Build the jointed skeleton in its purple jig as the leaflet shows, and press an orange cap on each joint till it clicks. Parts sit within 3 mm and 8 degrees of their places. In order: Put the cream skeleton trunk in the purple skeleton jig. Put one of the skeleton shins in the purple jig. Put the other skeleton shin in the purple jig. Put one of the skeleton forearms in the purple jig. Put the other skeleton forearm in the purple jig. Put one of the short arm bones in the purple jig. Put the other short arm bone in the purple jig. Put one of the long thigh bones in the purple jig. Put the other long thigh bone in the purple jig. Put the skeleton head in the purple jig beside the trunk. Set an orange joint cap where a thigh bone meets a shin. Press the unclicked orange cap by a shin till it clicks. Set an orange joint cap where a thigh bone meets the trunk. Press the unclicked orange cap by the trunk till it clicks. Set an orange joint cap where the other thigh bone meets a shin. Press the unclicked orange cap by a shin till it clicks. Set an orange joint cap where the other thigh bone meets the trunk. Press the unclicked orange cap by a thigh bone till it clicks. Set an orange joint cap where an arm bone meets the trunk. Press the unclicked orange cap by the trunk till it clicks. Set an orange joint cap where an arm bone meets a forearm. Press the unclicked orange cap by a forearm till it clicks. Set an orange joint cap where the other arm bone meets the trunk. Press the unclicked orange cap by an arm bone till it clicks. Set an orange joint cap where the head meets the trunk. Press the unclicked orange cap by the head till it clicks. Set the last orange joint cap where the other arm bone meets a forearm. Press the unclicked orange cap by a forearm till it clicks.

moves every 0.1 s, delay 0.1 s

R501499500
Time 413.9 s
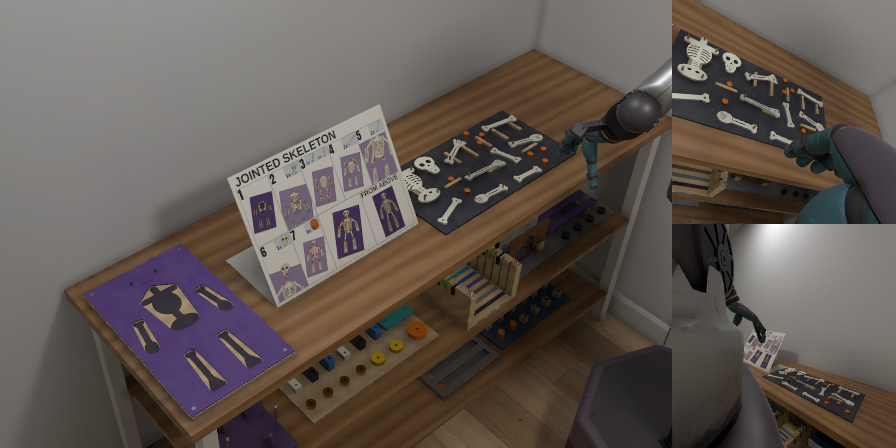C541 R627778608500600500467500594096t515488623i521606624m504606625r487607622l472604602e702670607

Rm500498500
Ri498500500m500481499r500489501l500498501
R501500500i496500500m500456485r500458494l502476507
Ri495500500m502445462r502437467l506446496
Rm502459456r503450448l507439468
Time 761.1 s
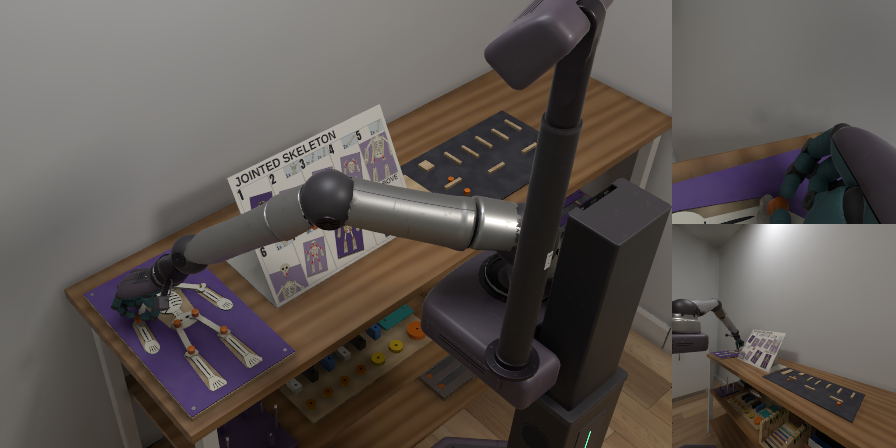C541 R398834552490599505402490516003t518533607i519557608m507544568r490541560l478540554e499733526

Ri500499499
Rt500500499i500500501
Rt500498500i500502500
Rt500495501i500504500
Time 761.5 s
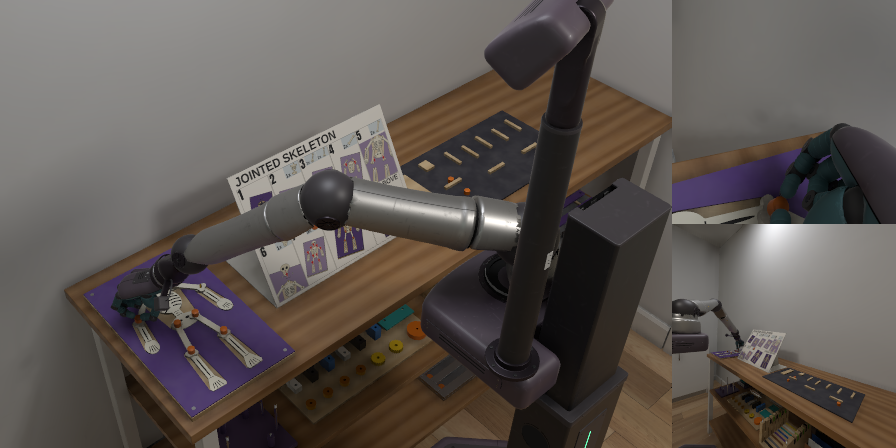C541 R398834552490599505402490516003t518533607i519558608m507544568r490541560l478540554e499733526

Rt500496500i499507499m500500501r500500501l500500501
Rt500499500i499505500m500500504r500499503l500500502
Ri499503500m500500505r500498503l500500503
Rm500500504r500499503l501500502
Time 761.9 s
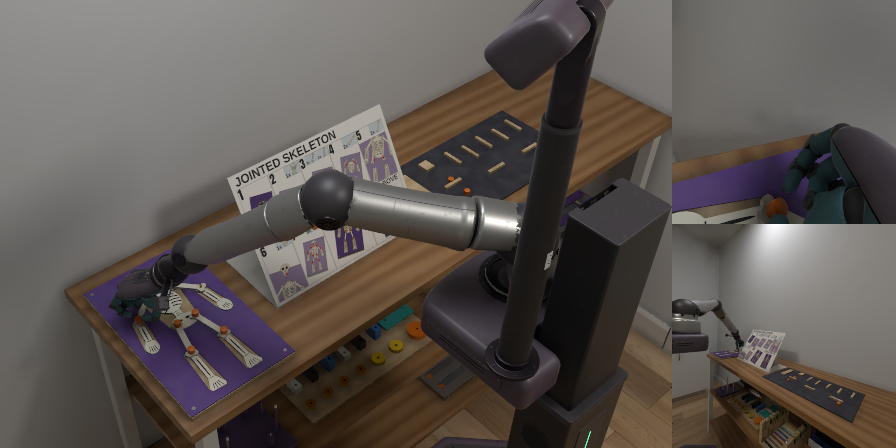C541 R398834552490599505402490516010t518528607i518564608m507543569r490541561l478540555e499733526

Rm500500503r500500502l501500502
Rr500500502
Rr500500502l500500501
R501498500l500500501
hold
R501496500
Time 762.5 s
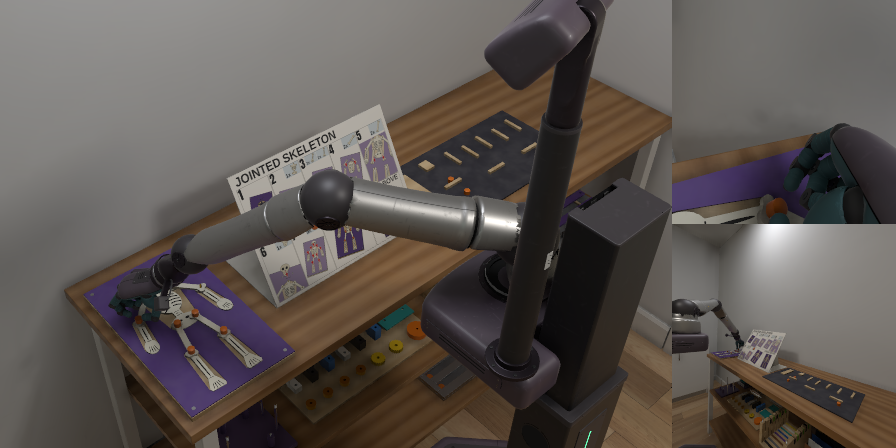C541 R398834552490599505402490516010t518529607i518565608m507543574r490540566l478540559e499733526

R501495500500500499500l501499501
R501495500498500497500
R501495500497500495500
R501496501497500494500
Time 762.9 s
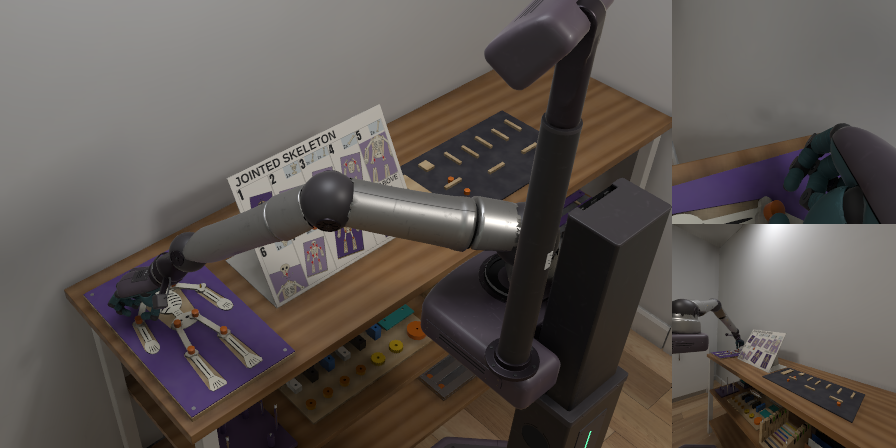C541 R398833551492600504402492516010t518529607i518565608m507543574r490540566l479539560e499733525

R501497501497500494500
R502498501498500495500
hold
R502499500499500498500
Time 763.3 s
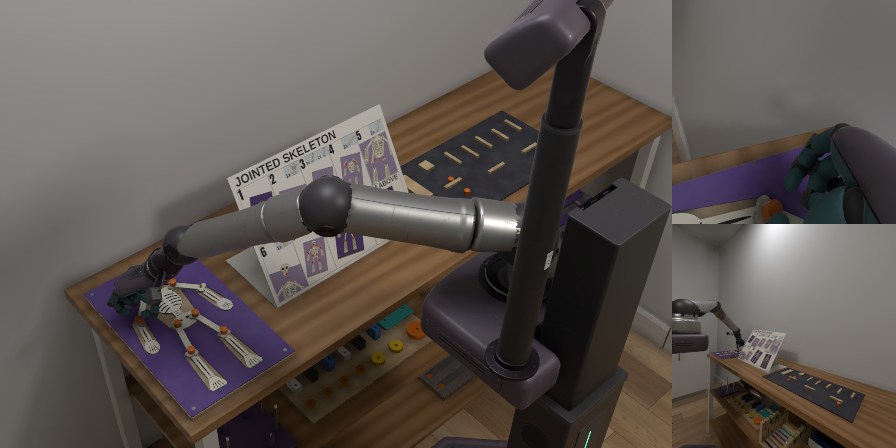C541 R398832552499600501401498516010t518529607i518565608m507543574r490540566l479539560e498735524

hold
R501499500
hold
hold
Rt500505499i500495500
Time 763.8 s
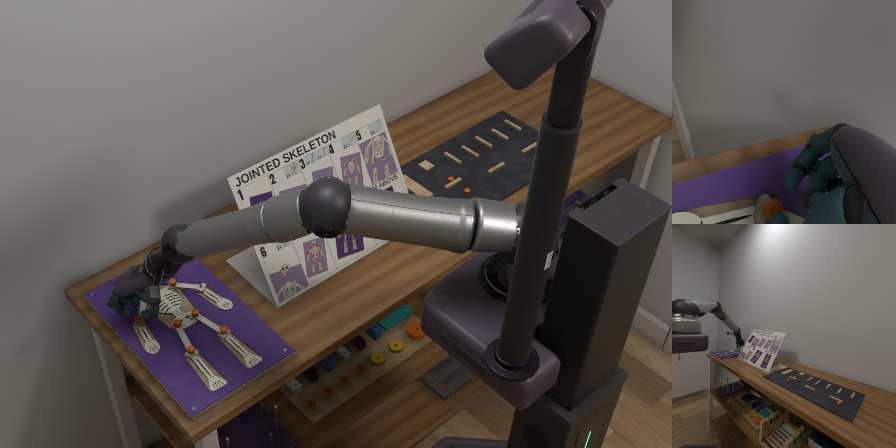C541 R398832552500600501401500516010t518529607i518565608m507543574r490540566l479539560e498736524

hold
R502499500499500500500i501495500
Rt500502500i501495500
R502500501i501495500
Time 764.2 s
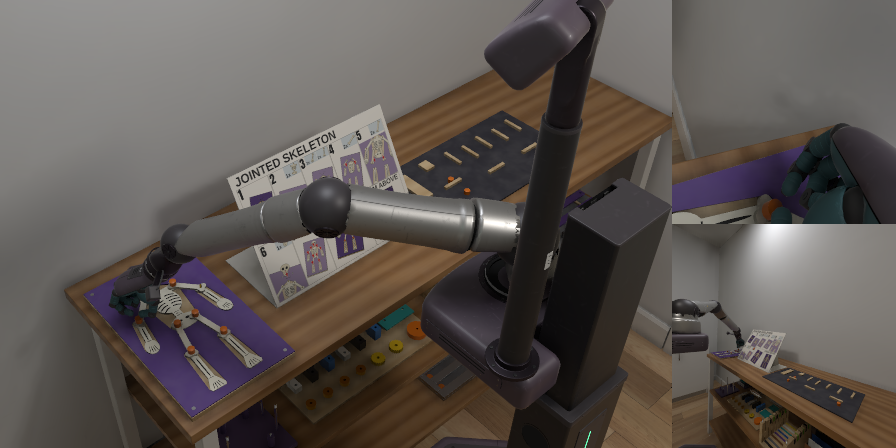C541 R398832552500600500401500516003t518534606i518559608m507543574r490540566l479539560e498736524

Rt500501500i500495500
R501500500t500502500i500495500
R501500500t500503500i500496499
R501501500t500504500
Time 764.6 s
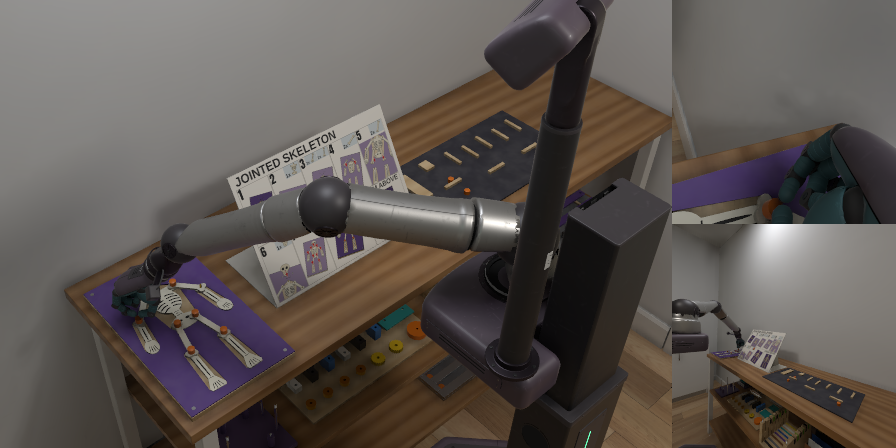C541 R398833552500600500401500516000t518536606i519553608m507543574r490540566l479539560e498736525

R502502500
R502503500t500504500i500499500
R502506500t500504500
R502509500t500500499
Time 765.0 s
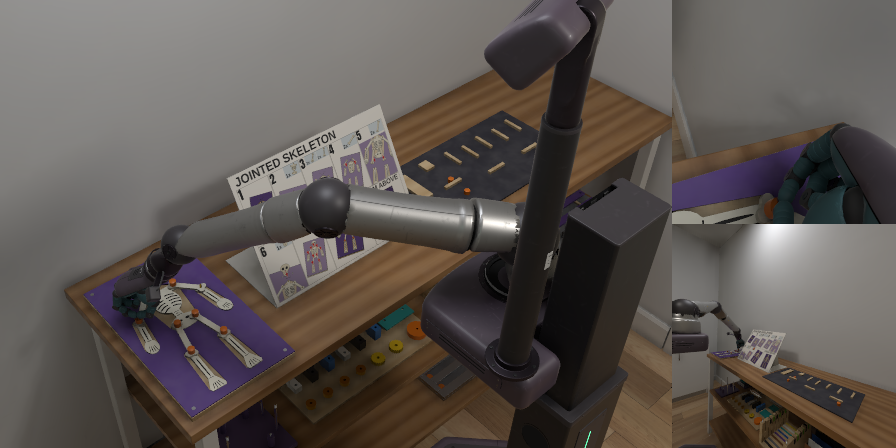C541 R398834552500600500401500516000t518540607i519552608m507543574r490540566l479539560e498736525

R503512500t501506496i501493496m500500499r500501499l500500499
R503516500500500500500t502514491i503486491m500500497r500500497l500500497
R504519499t503520487i504482487l501500497
R505519499m500500497r500500497
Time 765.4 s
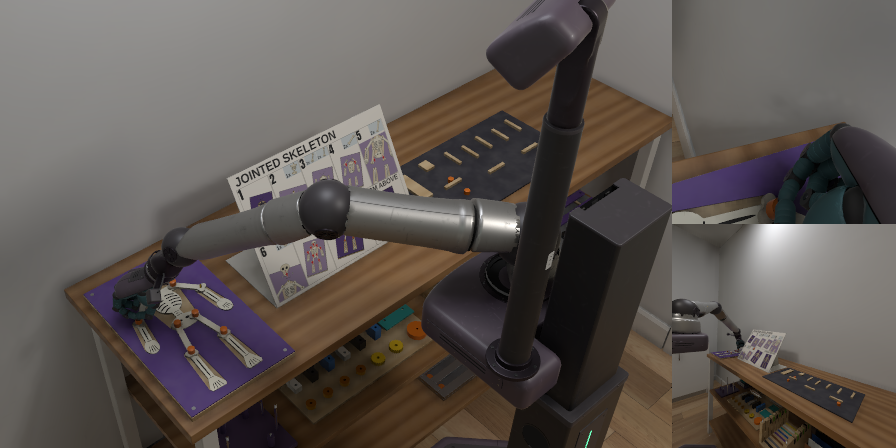C541 R398835552499600500401499516000t518540605i519551606m507543572r490540564l479539558e498738526

R505520500m500500497r500500497l501501497
R504517500m500500497
R504513500m500500497r500500497l500500498
R504507500m500500497r500501497l500500498
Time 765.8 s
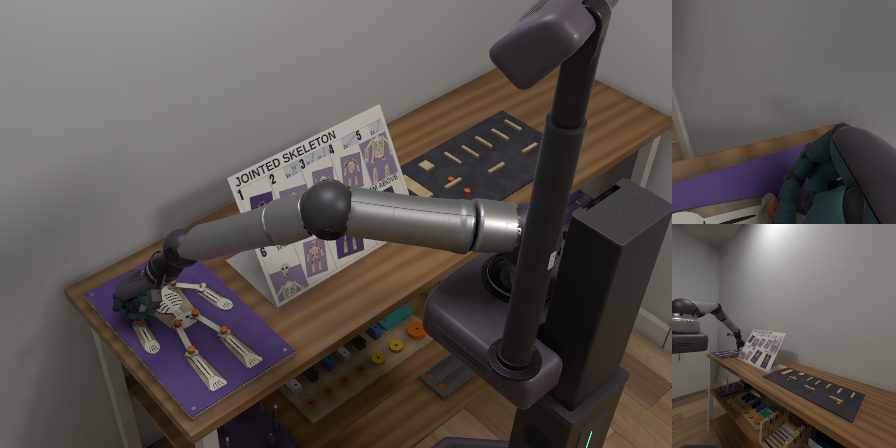C541 R398835552498600500401498516000t518540604i520551605m507544568r490540561l479540555e497739526

R504501500m500500497l500500498
R503496500m500500497r500501498l500501498
R503491500m500500497r500501498
R503488500m500501498l500501499
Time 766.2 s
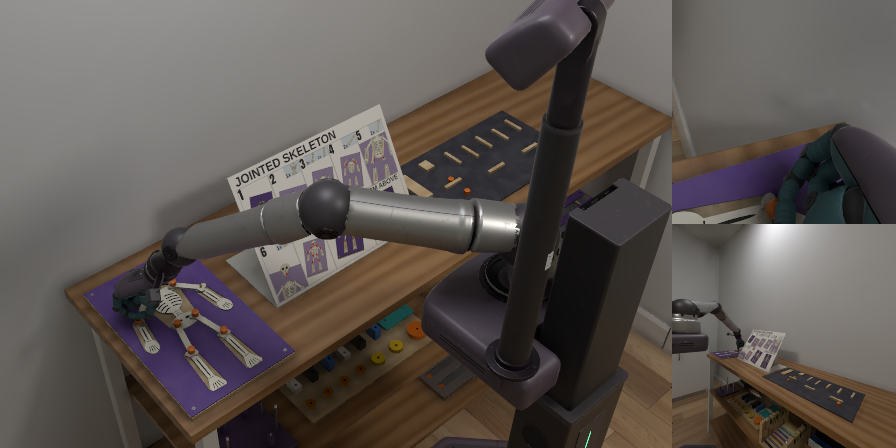C541 R398834552500600500401500516000t517541605i520551607m507544565r490541558l479540552e498738526

R502486499r500501499l500501499
Rt503520486i504482486r499501499l500501499
Rr499501499l500501499
R501497500r500501499
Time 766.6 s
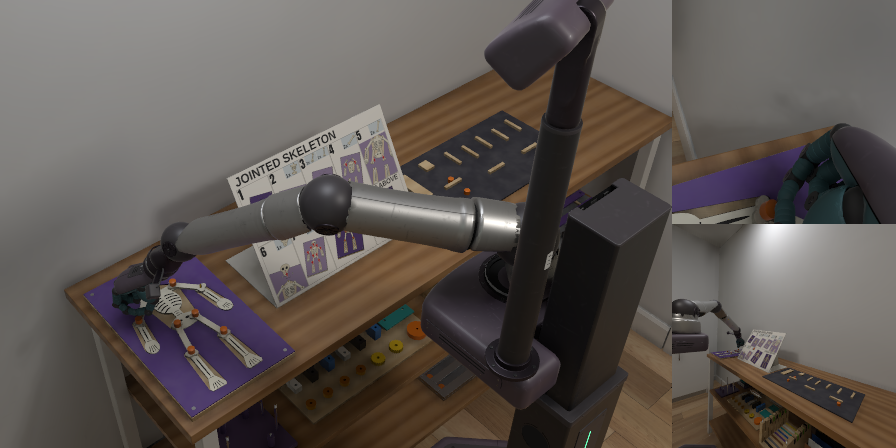C541 R398831552500600500401500516000t517541606i519551607m507545563r490542556l478541551e498735525

hold
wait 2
R502490500t503517488i504484488m500501499r499501499l500500499e501497495
R504481499t502510492i502491492m500500501r500500501l500499501
R512471493500502500500t501496498i500506499m500497504r500498506l501498506
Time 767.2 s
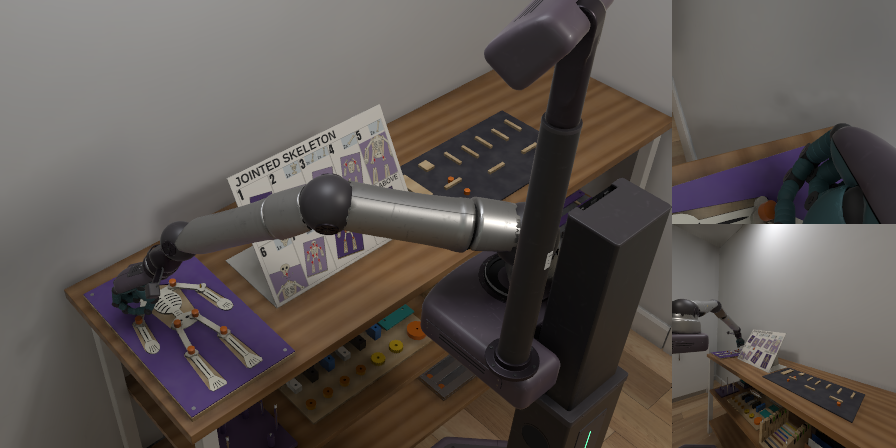C541 R398831552500600500401500516000t517541606i519551607m507545563r490543556l478542551e498734525

R523468485500505500500t500486500i498516501m499499510l501498505
R537472474500510500500t500485501i498517502m499501508r500498508l501498507
R550481466500515500500t499489502m500501506
R561490465500520500500i500503500m500500503r500500504
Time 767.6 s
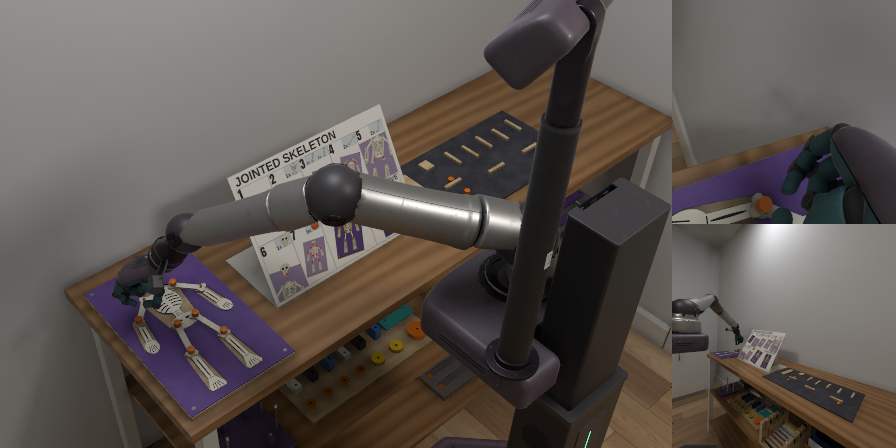C541 R404822548500600499402500521009t518530605i518564608m506544571r490541562l479539556e502723518

R568495470501523500500
R572497483501526500500i500499500
R575497497501526500500t500501500e535491435
R575498510500527500500e532495446
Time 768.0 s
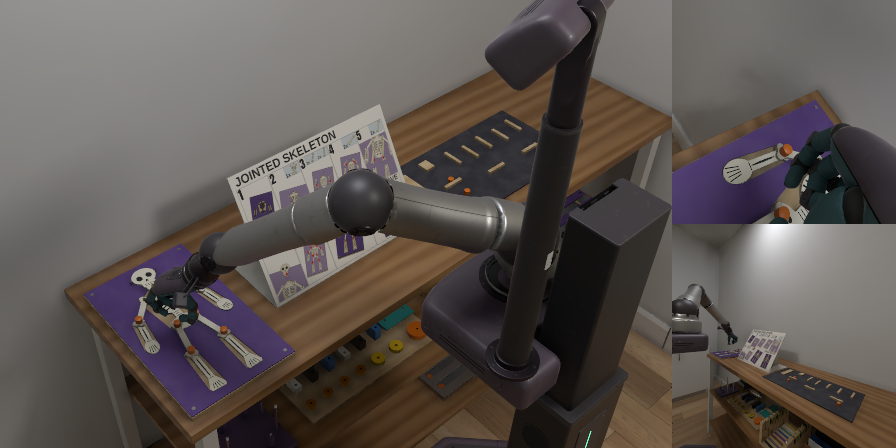C541 R424820538499600500410500543014t517526606i518567608m506544574r490540566l479539559e512712498

R574498520500527500500i499499500
R572498527500527500500t500501500
R570499532500526500500i500499500
R569499536500526499500
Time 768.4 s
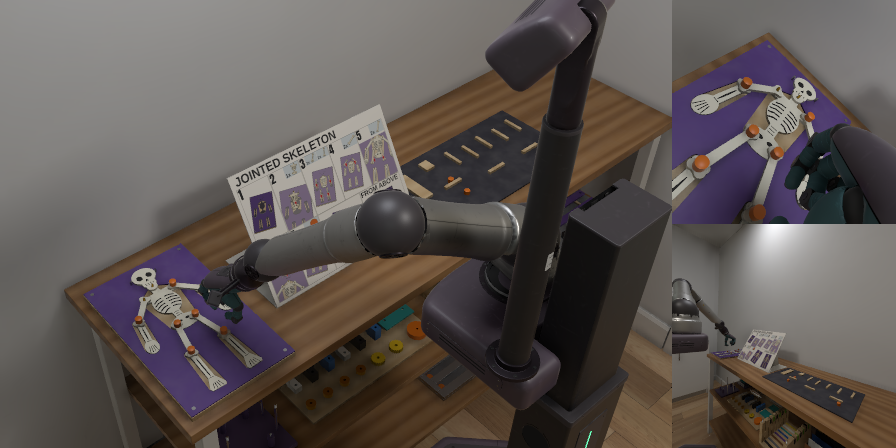C541 R447819542499600500426500567013t517527606i517566608m506544574r490540566l479539559e522710484

R568499539500526499500
R566499541500527499500
R565500542501527500500e502511488
R564500543501526500500e497512492
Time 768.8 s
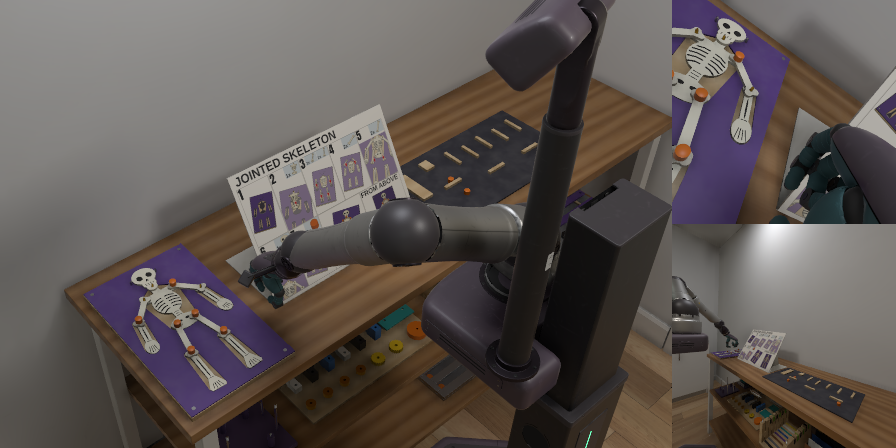C541 R469819554499600499448500585012t517528606i518566608m506544574r490540566l479539559e526709479

R564500543500526500500e494510498
R564499544500526499500e490508505
R564500544500526499500e486508511
R564499544500526499500
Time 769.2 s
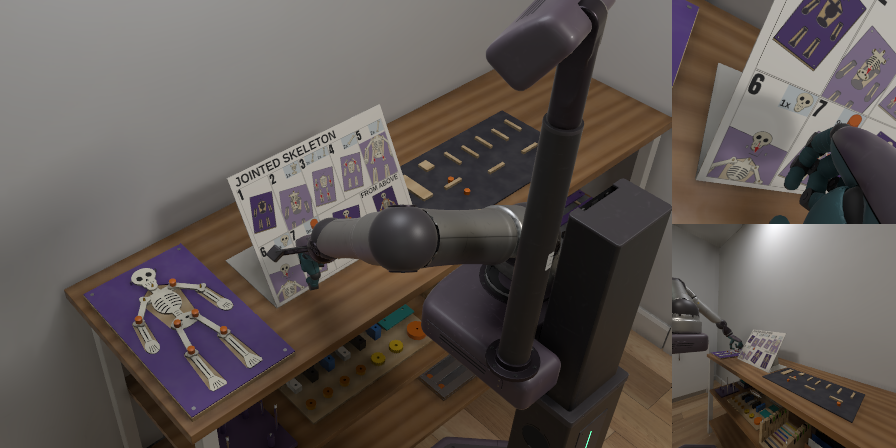C541 R489819568499600500475500597012t517528606i518566608m506544574r490540566l479539559e524711479

R565500543500526500500
R565500543500526500500
R565500543500526500500
R564500543500526500500e476508537
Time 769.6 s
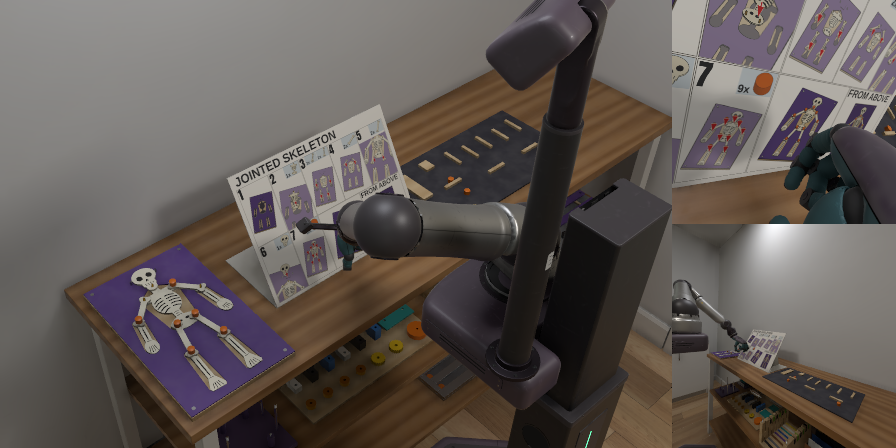C541 R509819582499600500504500600012t517528606i518566608m506544574r490540566l479539559e519711487

R564500543500526500500e475510541
R564500542500526499500e476511547
R564500542500526499500e477510553
R565500543500526499500e479512558
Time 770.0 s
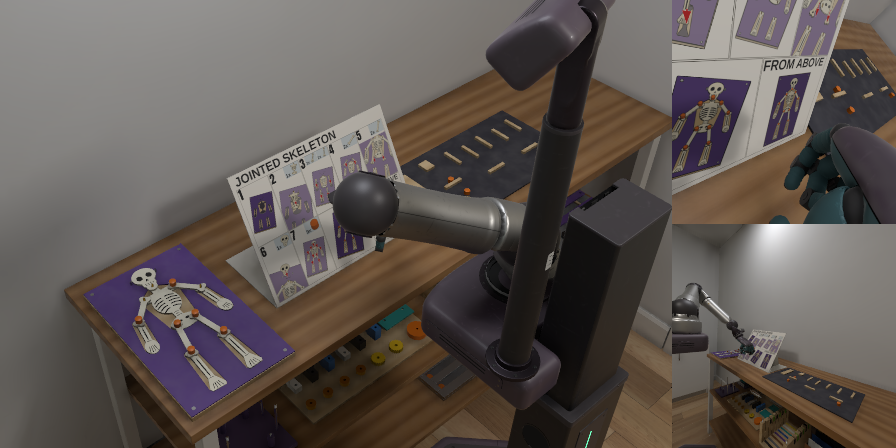C541 R529819595499600499532501595012t517528606i518566608m506544574r490540566l479539559e511713501

R565500543500526500500e480518561
R564501544501526500500e483521564
R562501545501526500500
R560503548500526500500
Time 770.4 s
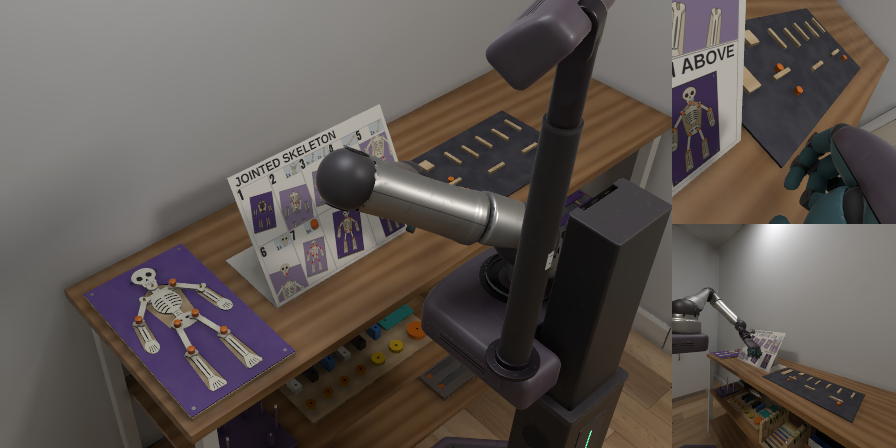C541 R550820609499600499558501581012t517528606i518566608m506544574r490540566l479539559e505717521

R558505550500526500500
R554508554500526499500
R550510557500526499500e502554570
R542514559500525499500e507556566
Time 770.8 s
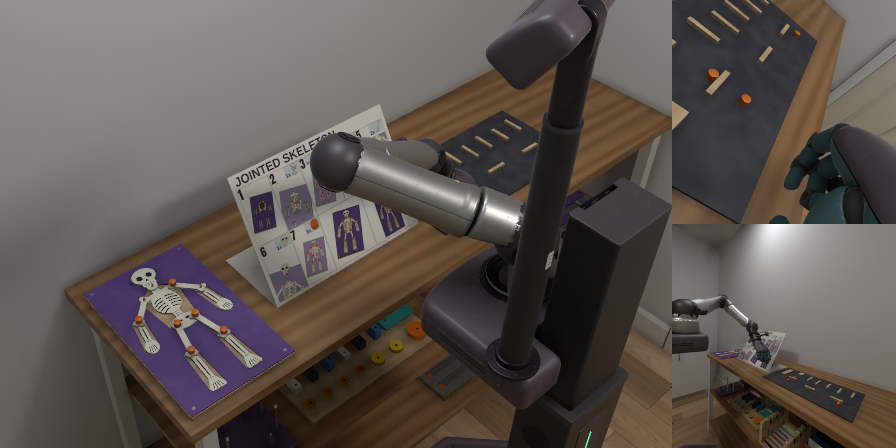C541 R568821626499600500579501561012t517528606i518566608m506544574r490540566l479539559e502727544

R535517560500523500500e514555564
R523518557500518500500
R514519550500512500500
R505516539500507500500
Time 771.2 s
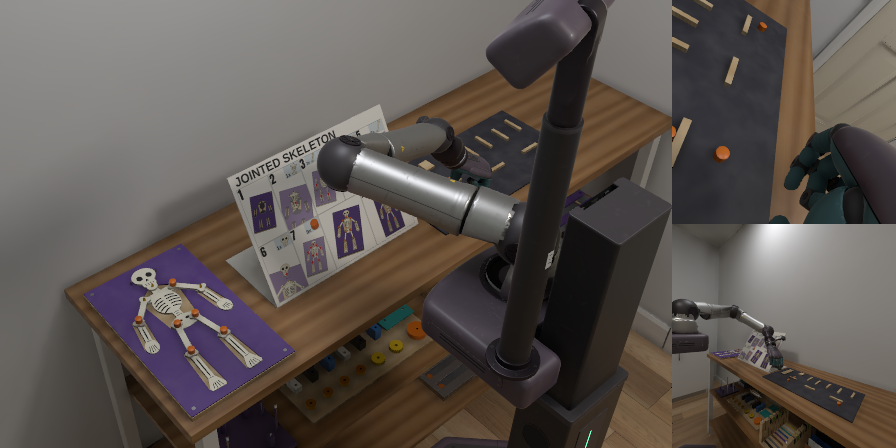C541 R579826645499600500592501538012t517528606i518566608m506544574r490540566l479539559e505744565

R501513528
R499507517
hold
R500501503501500500500
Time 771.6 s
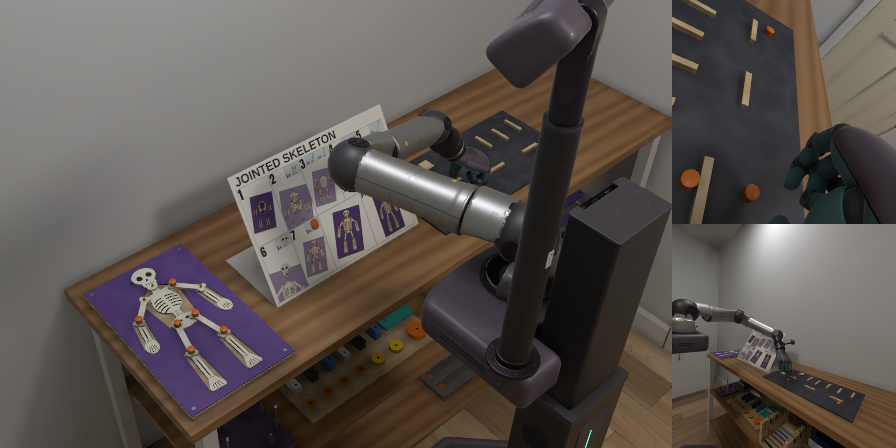C541 R580831656500600499595501533012t517528606i518566608m506544574r490540566l479539559e509752574

hold
hold
hold
hold
hold
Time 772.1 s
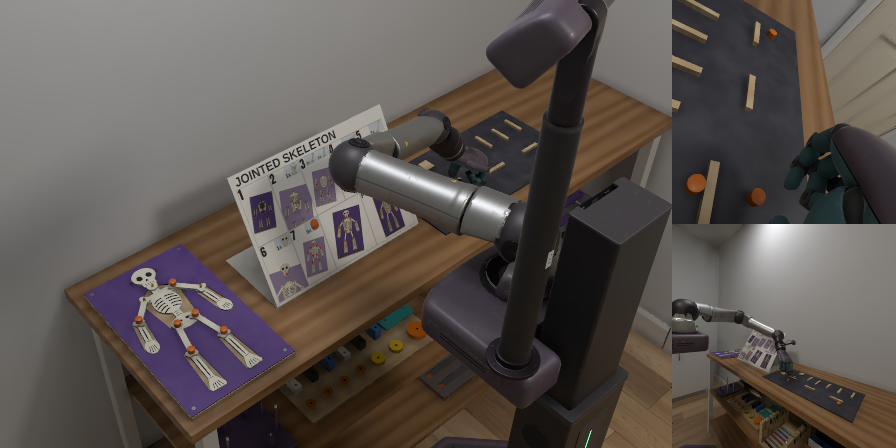C541 R580831657500600500595500533012t517528606i518566608m506544574r490540566l479539559e510752574

R500500499
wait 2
R502503502
R504506505
R506512508
R506516509
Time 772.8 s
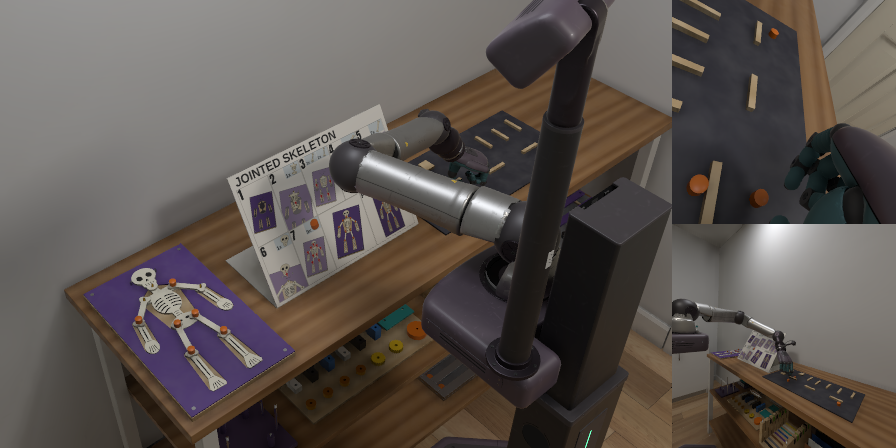C541 R580832658500600500595500533012t517528606i518566608m506544574r490540566l479539559e510753574

R505518507
R503518504
R502514501e502513502
R501510500500500500500
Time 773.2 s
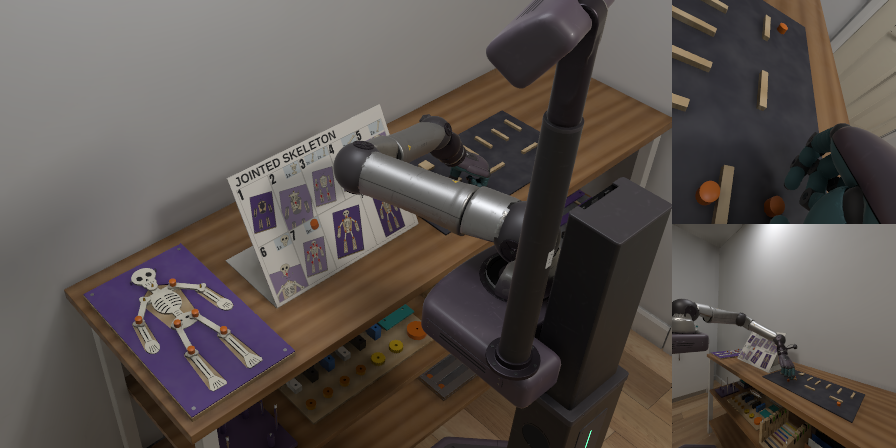C541 R582838660500600500595500533012t517528606i518566608m506544574r490540566l479539559e512756577

hold
hold
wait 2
Rt500504500i500495500
hold
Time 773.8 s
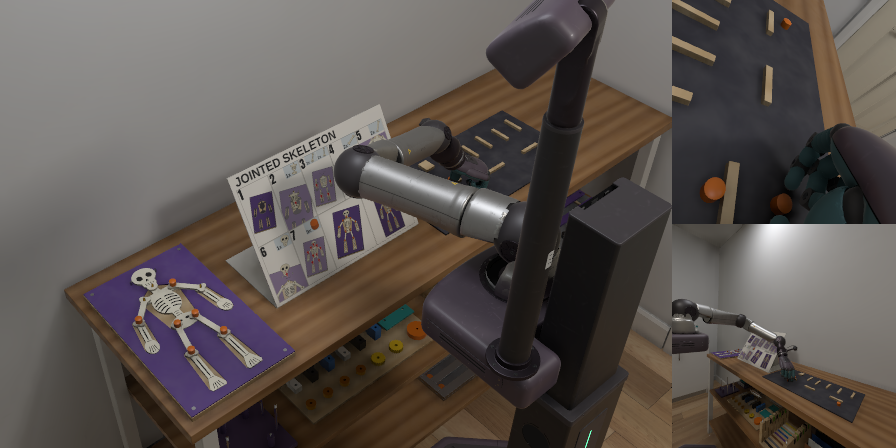C541 R582840660500600500595500533012t517528606i518566608m506544574r490540566l479539559e512759577

Rt500504500i500495500
Ri501495500
Rt500502500i500495500
Rt500498500i500495500
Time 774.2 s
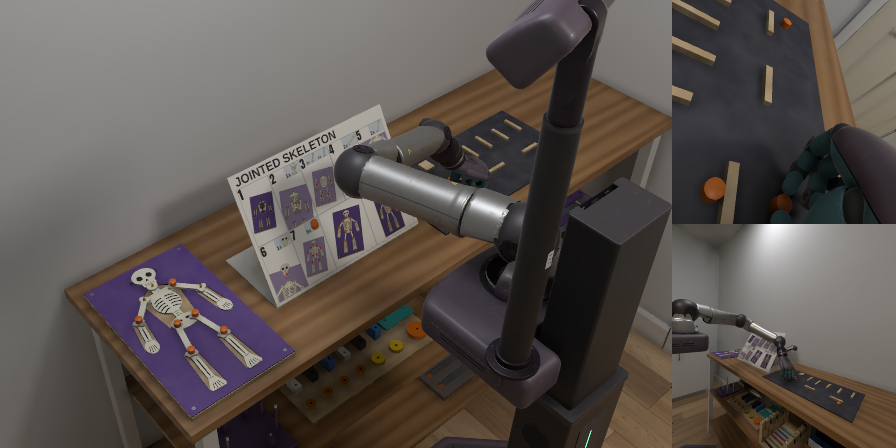C541 R582840660500600500595500533005t517532607i518560608m506544574r490540566l479539559e512759577

Rt500499499i500499499
Rt501502498i501497498m500500498r500500498l500501499
R501496499t501504498m500500497r500500497l501500497
R501489499t501504499i501496498m500500497l501500497
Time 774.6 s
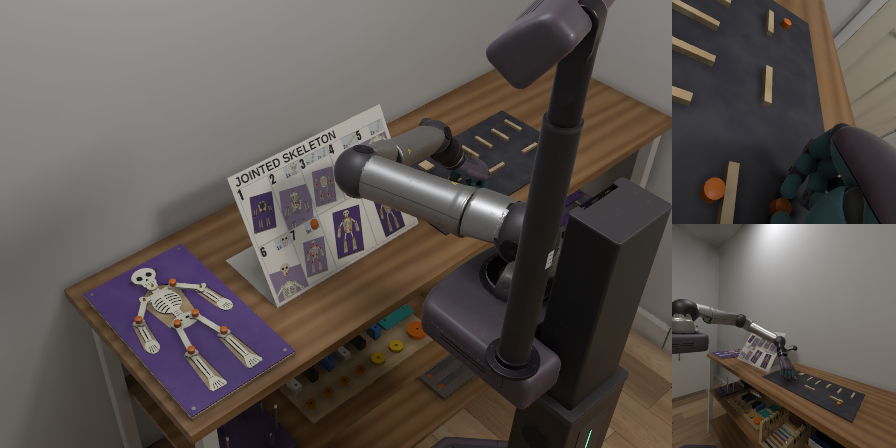C541 R582840660500600500595500533004t517531606i518558608m506544574r490540566l479539559e512759577

R500479498t500503499m500500497r500500497l501500497
R499468496500499500500t499501500i500497499m500500497r500500497
R494460487500496500500t499501499m500500497
R486457474500492500500r500501498l500501499e483465470
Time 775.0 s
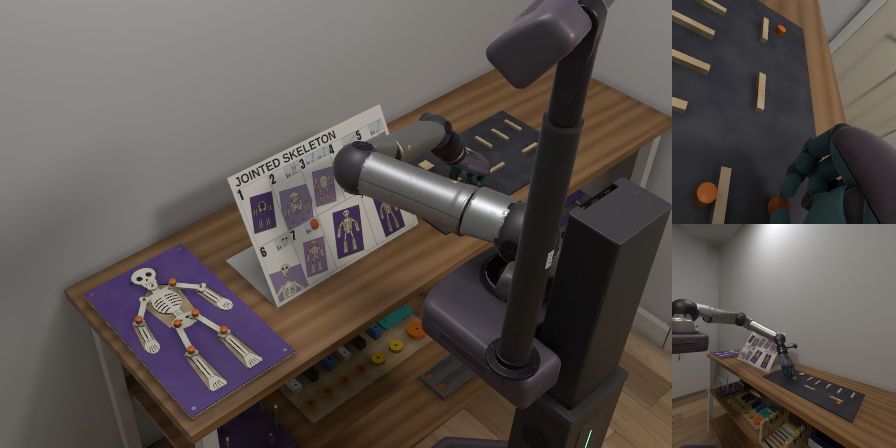C541 R581835660500600500595500533003t518533607i519558608m506544569r490540562l479539555e511755576

R478463459500487500500e477462454
R471475447500483500500e476462443
R468487439500481500500e479461437
R466494435500479500500e484460433
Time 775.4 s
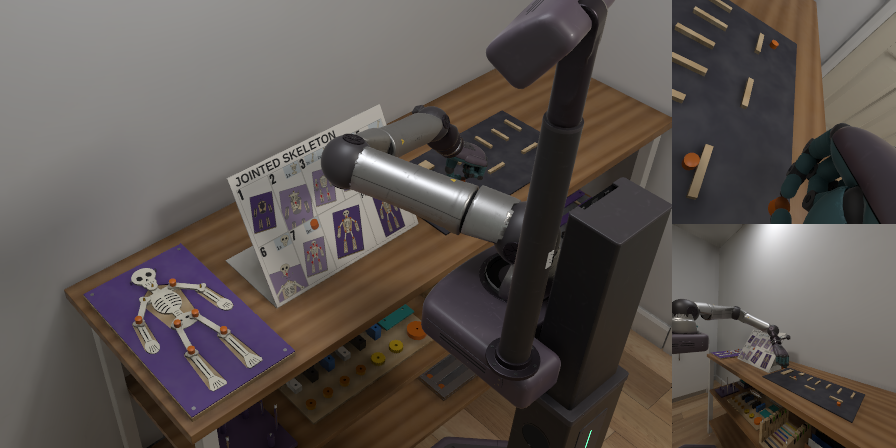C541 R575823649500600500590500544003t517533606i518558608m506544568r490541560l479540554e505743564

R464498434499479500500
R463499436499479500500
R460500438500479500500
R458500440500478500500
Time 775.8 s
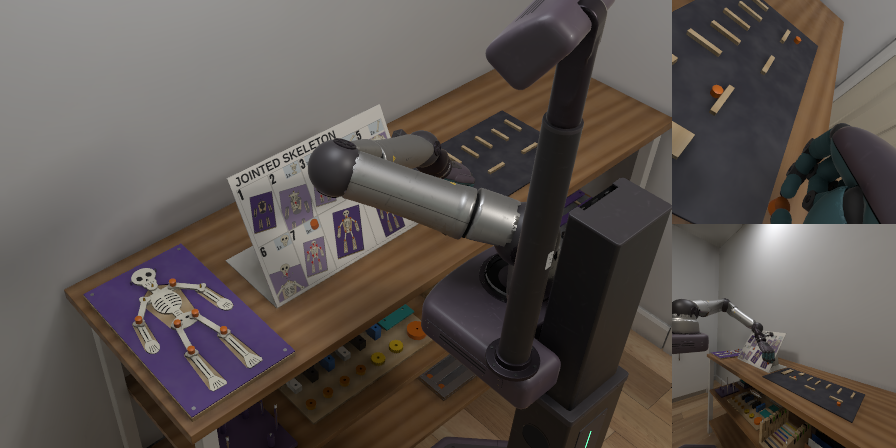C541 R563821628500600500577500563003t517533606i518558608m506544568r490541560l479540554e501730542

R454500442500478500500e509473428
R452500444499478500500
R449500446499478500500
R448500448500479500500
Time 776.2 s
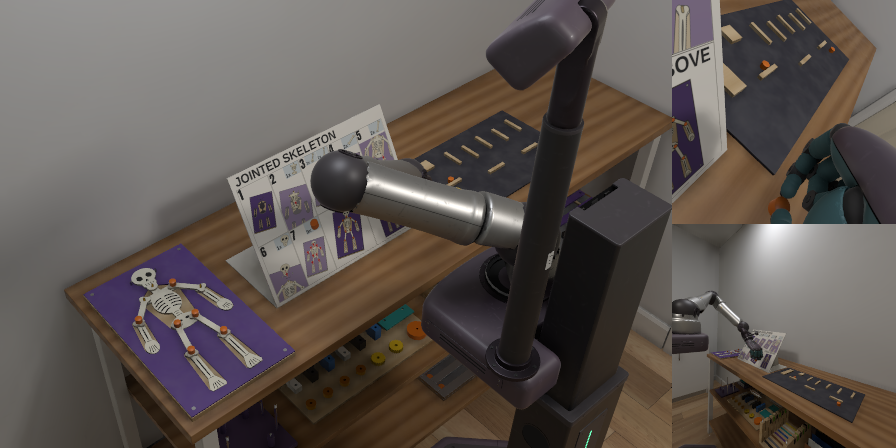C541 R549821609500600500560500580003t517533606i518558608m506544568r490541560l479540554e503720520

R445500450500479500500
R444500452500479500500e525504428
R442500454499478500500e527506434
R442499455499478501500e529507441
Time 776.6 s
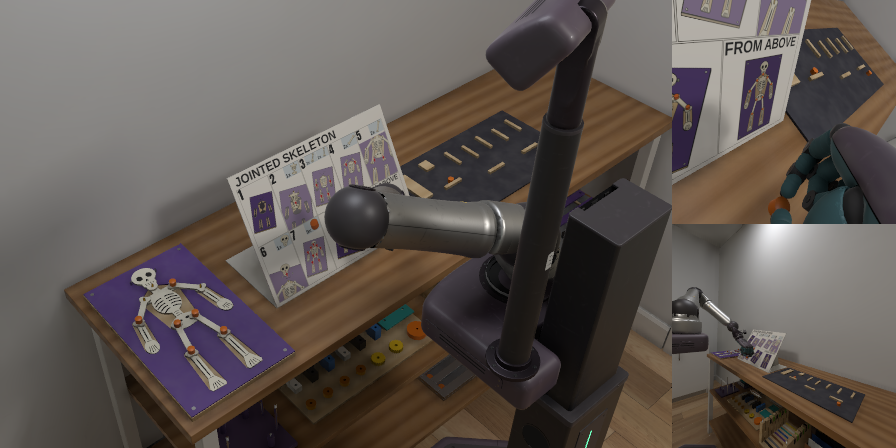C541 R531821593501600500539499592003t517533606i518558608m506544568r490541560l479540554e510719496

R441499456499478501500e529508448
R440499457500478501500e528508455
R439500458500478500500
R438500459500479500500
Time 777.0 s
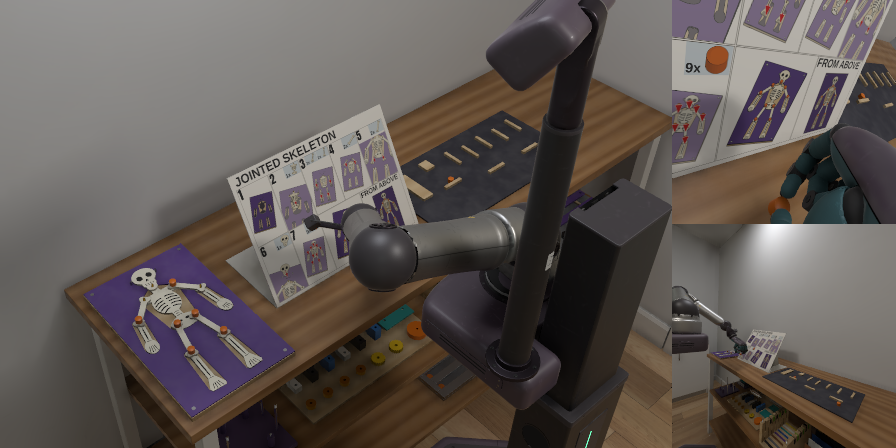C541 R512821579500600500515500599003t517533606i518558608m506544568r490541560l479540554e519722478

R438500459500479500500
R438500460500478500500
R437500461499478501500e512505485
R436500463499478501500e506505492
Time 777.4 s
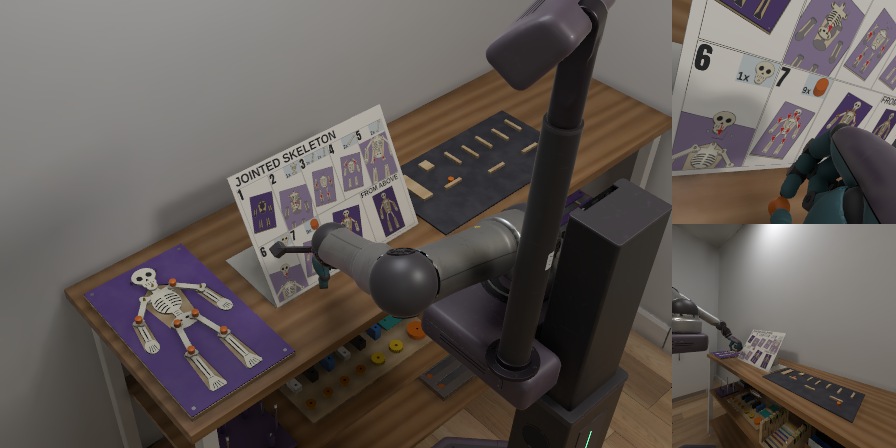C541 R491821566501600501492500600003t517533606i518558608m506544568r490541560l479540554e526724468

R435499466499479501500
R433499469500478500500
R432499473500478500500
R430500478500478500500
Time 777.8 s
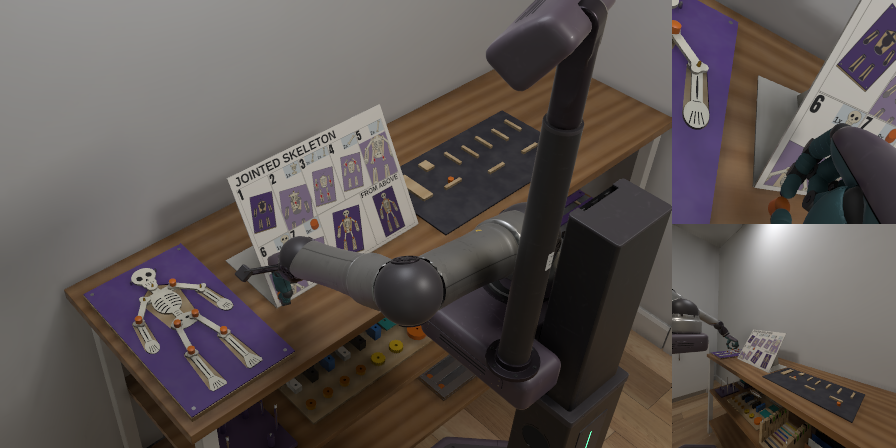C541 R470821554500600500468500595003t517533606i518558608m506544568r490541560l479540554e527726467

R429499485500479501500
R428499492500479501500
R428499501500478501500i501496498e468504539
R429499511499478501500t500502499m500500499e465503548
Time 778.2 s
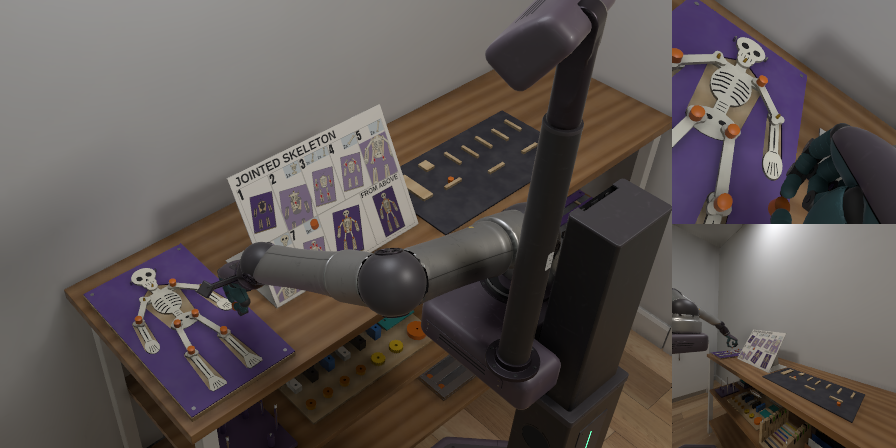C541 R447821548501600500446500584003t517533606i518558608m506544568r490541560l479540554e520727473

R430499521499478501500t500504498i501494497m500501498r499501499l500501499
R433499529499478501500r499501498l500501498
R435500534500479501500m500501498
R437501536500481501500m500500498r500501498
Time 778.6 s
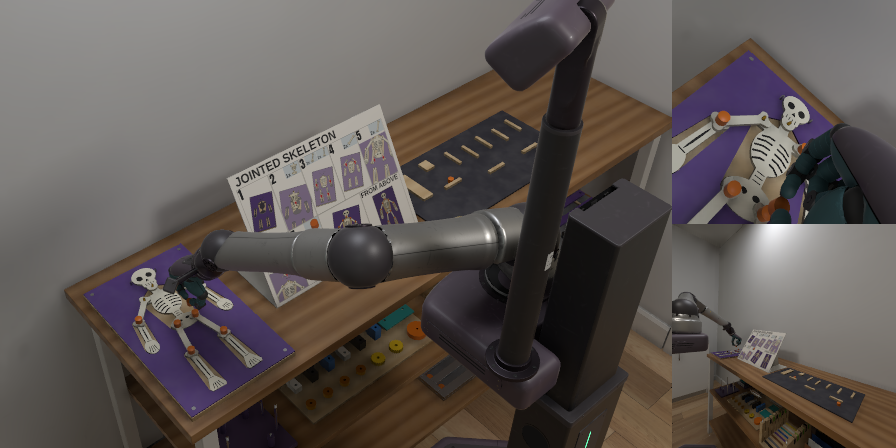C541 R424822553501600500427501569004t518533607i518558608m506544566r490542559l479541553e509728490

R443505534500485501500l500500499
R452511530499489501500
R466517522499493501500
R480520514
